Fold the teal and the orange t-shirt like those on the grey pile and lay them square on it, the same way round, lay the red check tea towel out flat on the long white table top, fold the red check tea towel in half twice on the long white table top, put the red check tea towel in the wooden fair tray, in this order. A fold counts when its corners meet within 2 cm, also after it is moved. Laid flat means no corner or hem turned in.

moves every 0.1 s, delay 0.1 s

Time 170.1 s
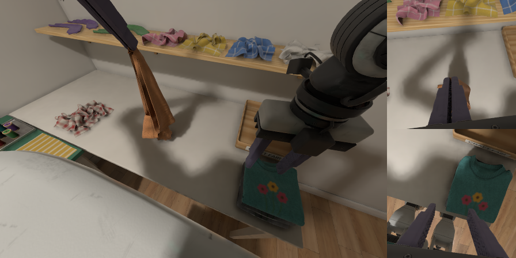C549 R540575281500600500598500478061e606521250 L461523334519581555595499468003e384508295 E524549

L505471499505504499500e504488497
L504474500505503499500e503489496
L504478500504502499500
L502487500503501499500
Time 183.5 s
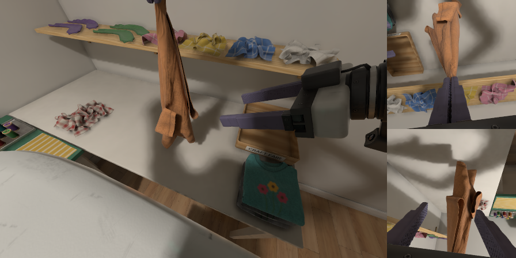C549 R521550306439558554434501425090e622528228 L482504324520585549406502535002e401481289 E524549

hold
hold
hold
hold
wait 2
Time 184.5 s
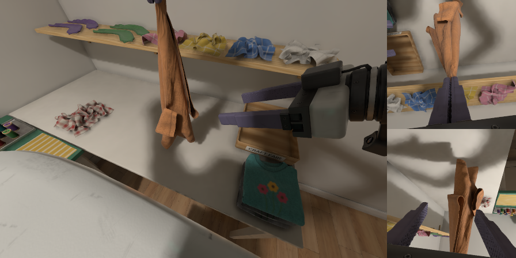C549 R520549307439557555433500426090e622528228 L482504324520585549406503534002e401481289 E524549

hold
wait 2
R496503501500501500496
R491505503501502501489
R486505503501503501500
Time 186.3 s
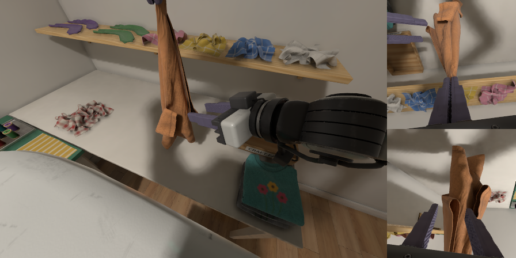C549 R500561317444550566423500436052e609535249 L482505324520585549406503534002e401481289 E524549

R493508512
R494507510
R495505508
R497503504
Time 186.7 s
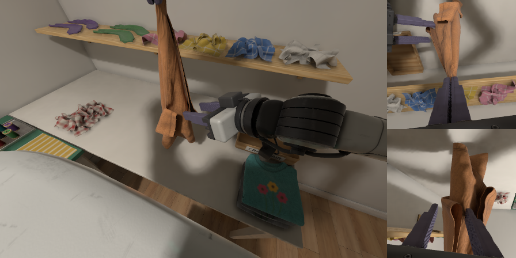C549 R497565322444550566423500436052e605538253 L482505324520585549406503534002e401481289 E524549

R500501502500501500500
hold
hold
hold
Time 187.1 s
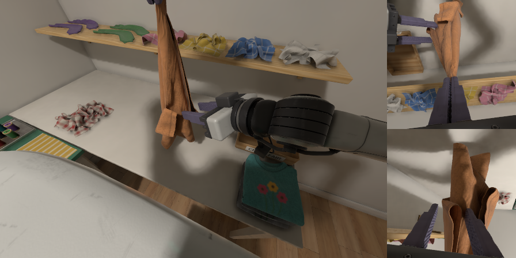C549 R496565323445550567423500436052e604539254 L482505324520585549406503534002e401481289 E524549

hold
R500500500500500500473
hold
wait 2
R500500500500500500490
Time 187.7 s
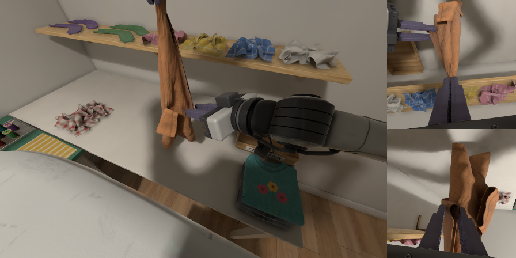C549 R496566323445550567423500436025e604539254 L482505324520585549406503534002e401481289 E524549

R500500500500500500490
R500500500500500500493
R500500500500500500493
R500500500500500500493
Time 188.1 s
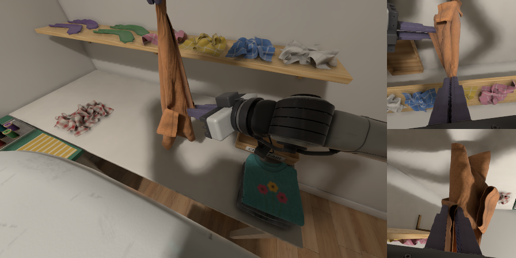C549 R496566323445550567423500436015e604539254 L482505324520585549406503534002e401481289 E524549

hold
hold
R500500500500500500495
hold
hold
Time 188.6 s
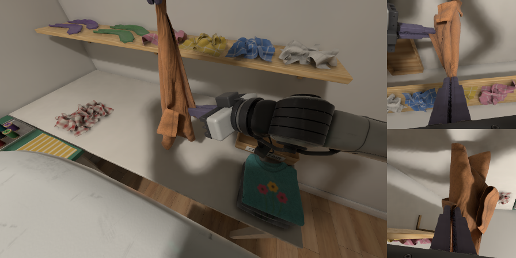C549 R496566323445550567423500436006e604539254 L482505324520585549406503534002e401481289 E524549

hold
hold
hold
hold
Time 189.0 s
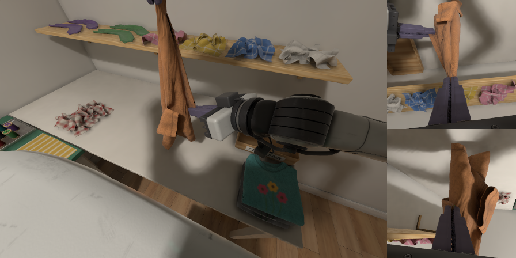C549 R496566323445550567423500436003e604539254 L482505324520585549406503534002e401481289 E524549

hold
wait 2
R501499500500499499500 L499500501501503501500
R503499499499498499500 L498500501502505503500
R504499499498497499500 L498500502502507504500
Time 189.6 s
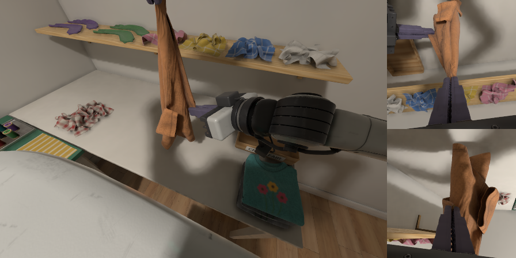C549 R496565323445551566423500436003e604538254 L481505324521585549407501537002e401482289 E524549

R505499499499497499500 L499500502502508505500
R505498499499497498500 L498500502502508505500
R504498499498497498500 L498500502502509505500
R505498500498497498500e502488497 L497500502502510506500
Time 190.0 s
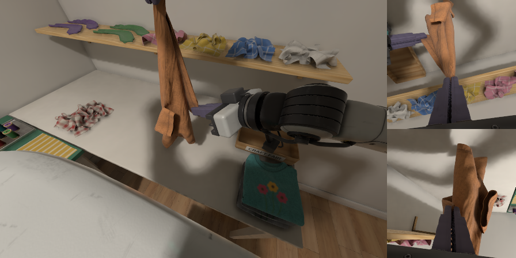C549 R498565322443553562426500432003e606536252 L481505325520585549412493547002e401483290 E524549

R506498500498497498500e503488496 L497500503503510506500
R506497499498496498500e504488495 L498501503503510506500
R506496498498496498500 L498501503503511507500
R506495499498496498500 L497500502503512507500
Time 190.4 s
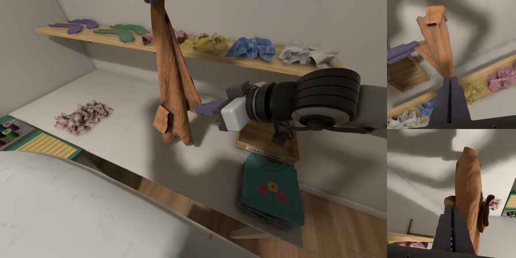C549 R501563322441557558430500429003e607530251 L480505326520584550422483560002e400484291 E524549

R506496499498496497500 L497500502503512507500
R507495499497496497500 L497500503503513507500e497502500
R507495499497496498500 L498500504503513508500
R507495499497496498500 L498501503504513508500
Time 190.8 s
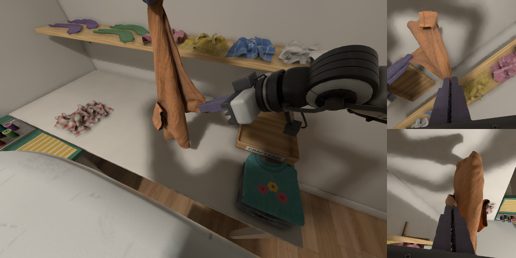C549 R504561322440561552434500425003e608527249 L478505328520584550437472573002e399485291 E524549

R507494498498495497500 L498501503504514508500
R508494499498495497500 L497501503504515508500
R508494499497495497500 L497501503503515508500
R508493499497495497500 L497501504503514509500
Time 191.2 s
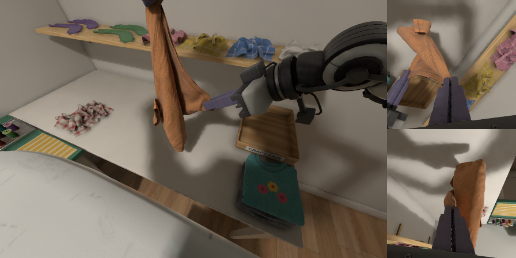C549 R507559321439565546440500420003e609525248 L477505329521584550458461582002e399487293 E524549

R507493498497495497500 L497501504504515509500
R507492498498496496500 L498501503504515509500
R508492498500497495500 L497501503504515509500
R509491498501499493500 L497501503504515509500e498502499
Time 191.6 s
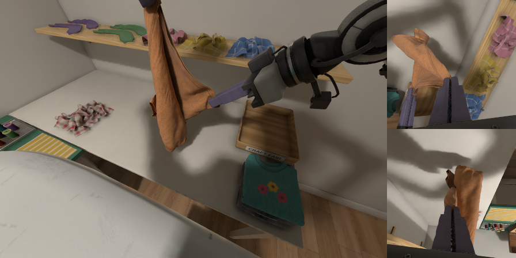C549 R510555320440570539445500416003e609524248 L476506331521584550483453586002e398488294 E524549

R510491498501500492500 L498502503504516509500
R509489498502500492500e496480498 L498501503504516509500
R509488499503499492500e497481497 L498502504505515510500
R510488498502500492500 L497502504505515510500
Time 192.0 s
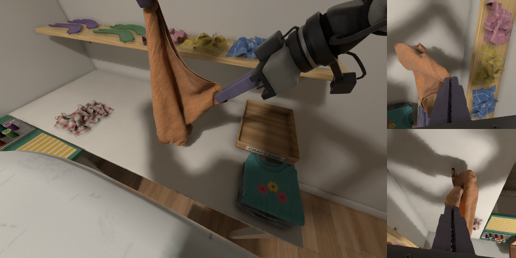C549 R514551320448575541446509416003e608517248 L475506332521584550511447584002e397490294 E524549

R511488498502500492500 L498502504504516509500
R510487498502500492500 L498502503504516509500
R509486498502500491500 L498503503504516510500
R509486498503499491500 L498503503504515510500
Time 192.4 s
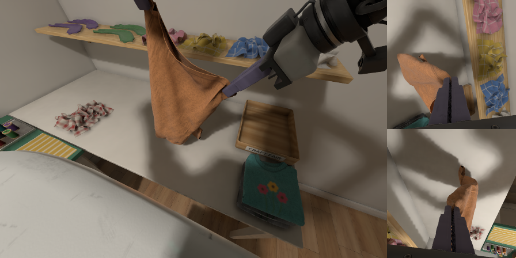C549 R519545319458580543448518416003e606511246 L474508334521583551538445574002e397491295 E524549

R508486498503499492500 L498502504504515509500
R507486498502500492500 L498502503504516509500
R507486499502500492500 L498503503504516509500
R506487499502500492500 L499503503504515509500e498502499
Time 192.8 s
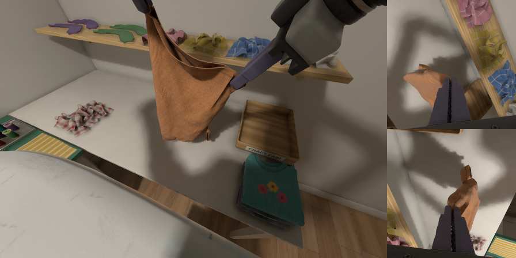C549 R522539318468583546452527417003e604504246 L473509335521583551562448559002e396493297 E524549

R505487499502500493500 L500503503504514509500
R504487498502500493500 L499502502504513509500
R503488499502500493500 L498502502504513508500
R503489499502501493500 L498503502504512507500
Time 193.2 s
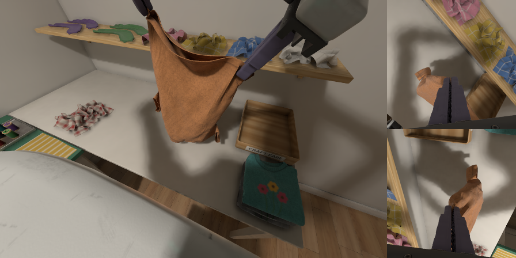C549 R524533317477584548455535418003e600498245 L473510336521583552579454541002e396494297 E524549

R503488499501501494500 L499503502503512507500
R503488499501501494500 L499502502503511507500
R503488499502500494500 L499502502503511507500
R503489499502500494500 L499503502503511507500
